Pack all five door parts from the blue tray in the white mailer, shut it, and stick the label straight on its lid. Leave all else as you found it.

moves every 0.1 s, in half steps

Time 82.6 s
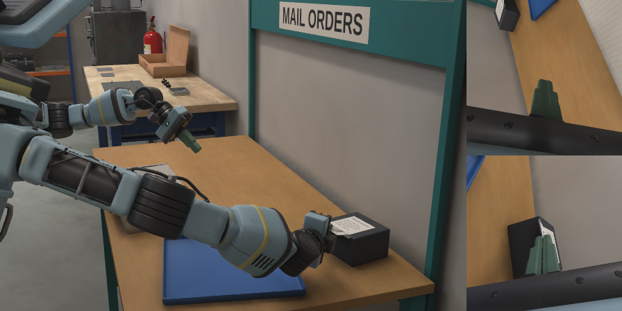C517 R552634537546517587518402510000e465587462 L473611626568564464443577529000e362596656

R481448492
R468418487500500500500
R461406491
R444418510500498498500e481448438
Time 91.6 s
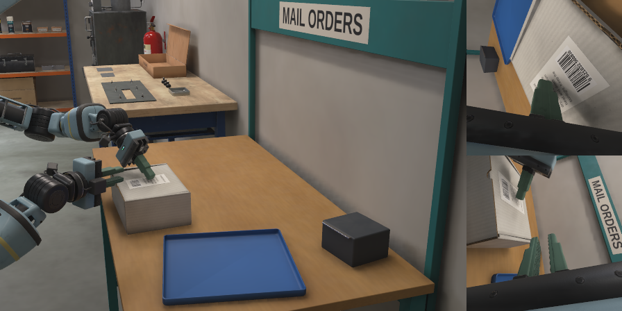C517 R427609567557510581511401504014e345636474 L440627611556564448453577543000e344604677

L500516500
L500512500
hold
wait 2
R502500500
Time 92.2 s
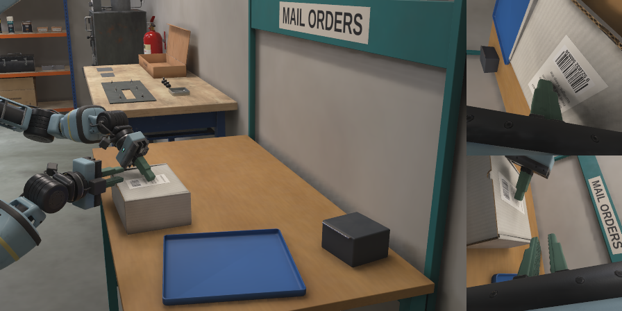C517 R427609567557510581511401504014e345636474 L440628611557563448453577543000e343605677

R504500501
hold
hold
hold
L500498500
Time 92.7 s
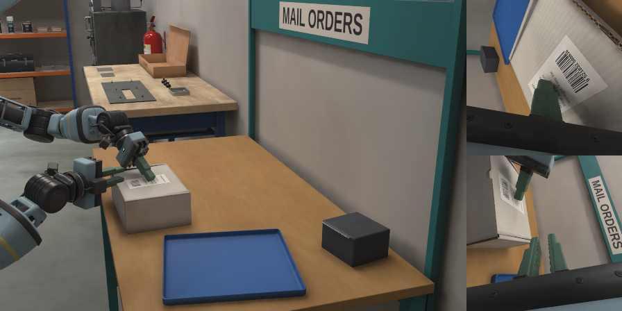C517 R428609567557510581511401504014e346636474 L440628611557564448453577543000e343605677

L498488500
L483484494
L468488489
L458498485
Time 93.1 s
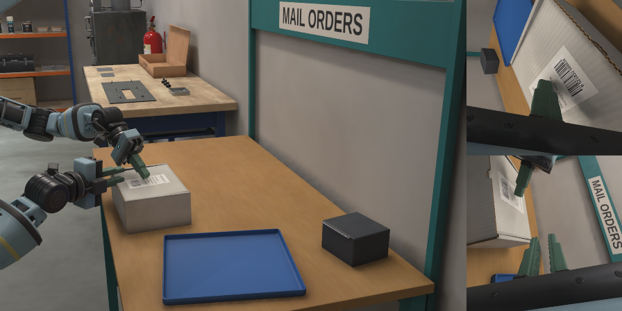C517 R428609567557510581511401504014e346636474 L436625609557564448453577543000e342604679

L460504487
L475512490
L493518496
L500516500
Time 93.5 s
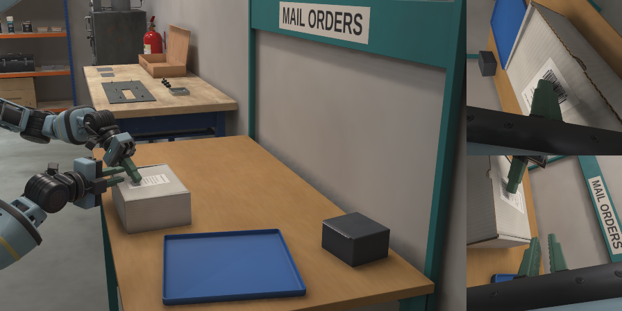C517 R428609567557510581511401504014e346636474 L431628608556564448453577543000e339606680

L502514500
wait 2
L500510500
hold
R500502498500500500540 L500506502
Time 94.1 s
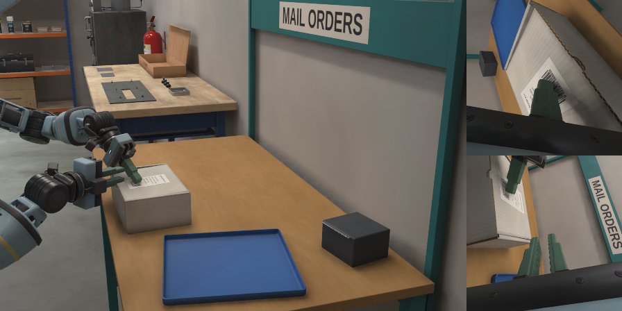C517 R428609567557510581511401504014e346636474 L431628608557564448453577543000e339607680

R500500498500500500540 L499482504
R502500500500500500539 L495456511
L480438536
L461442563
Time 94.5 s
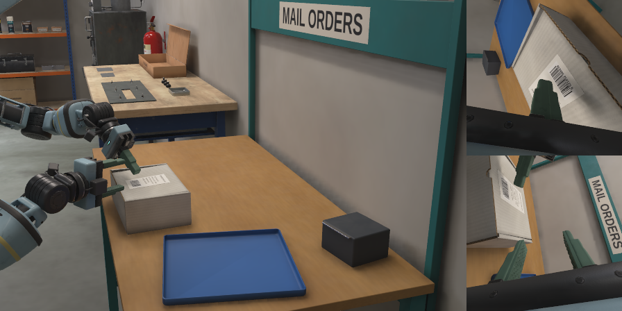C517 R428609567557510581511401504060e346636474 L430620611556564448453577543000e338603684

L451454581
L448464587
L448468589
L448468589
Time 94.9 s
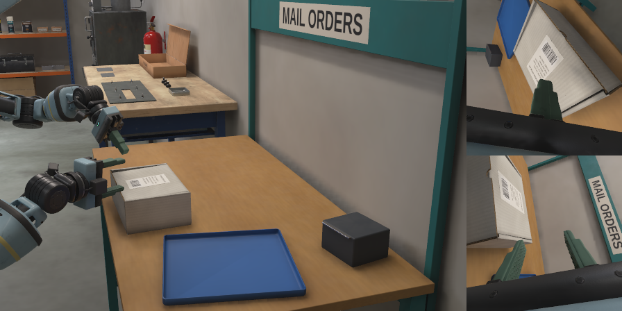C517 R428609567557510581511401504060e346635474 L418611629557564448453577544000e325597697

L448470587
L451470581
L461476563
L474486545
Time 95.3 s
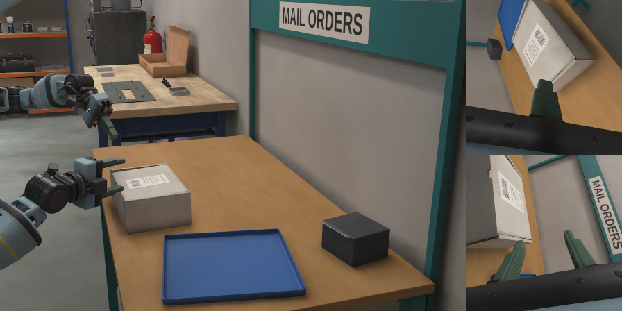C517 R428609567557510581511401504060e346635474 L408605646557564448453577544000e310591706

L487494522
R500500500 L496498507
hold
L500500500
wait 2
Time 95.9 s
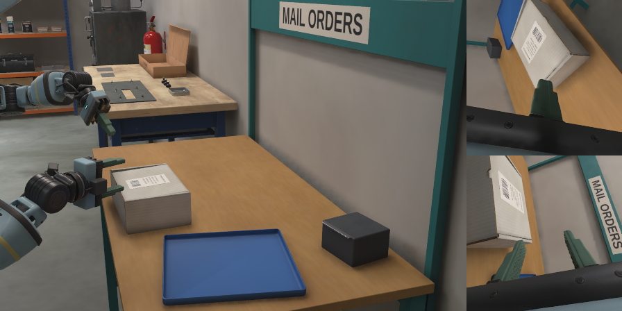C517 R428609567557510581511401504060e346636474 L406604649556564448453576544000e308590708

R498500500
hold
hold
hold
L500500500500500500540
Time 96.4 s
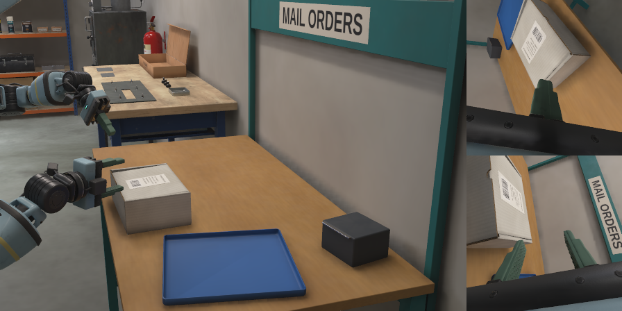C517 R427609567557510581511401504060e345636474 L406604649556564448453576544000e308590708

L500500500500500500540
L500500500500500500540
L500500500500500500534
hold
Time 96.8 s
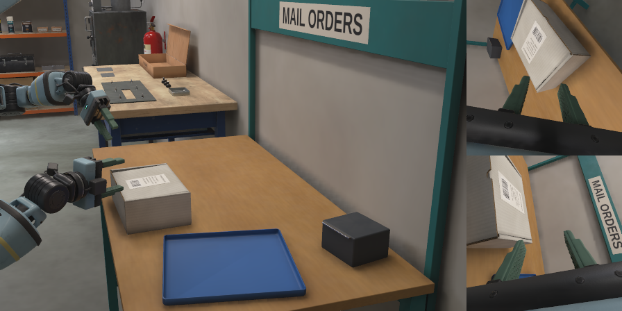C517 R427609567557510581511401504060e345636474 L406604649556564448453576544050e308590708

hold
hold
hold
hold
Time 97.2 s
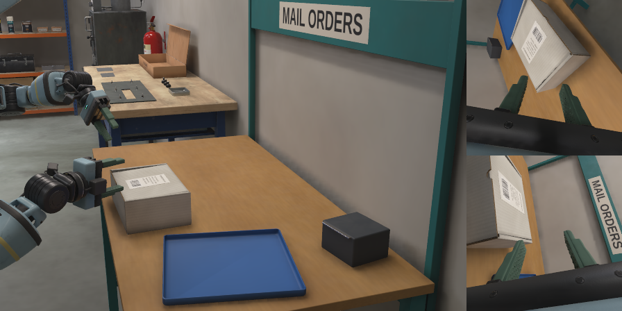C517 R427609567557510581511401504060e345636474 L406604649556564448453576544050e308590708

hold
hold
hold
hold
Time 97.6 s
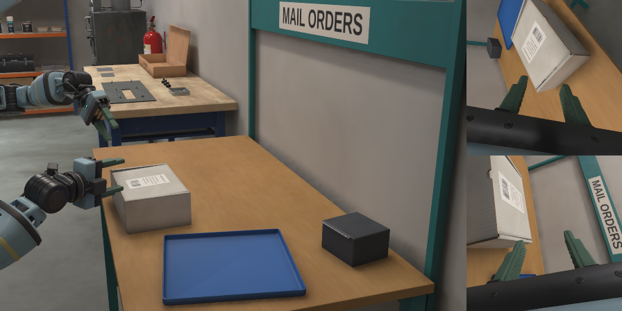C517 R427609567557510581511401504060e345636474 L406604649556564448453576544050e308590708

done
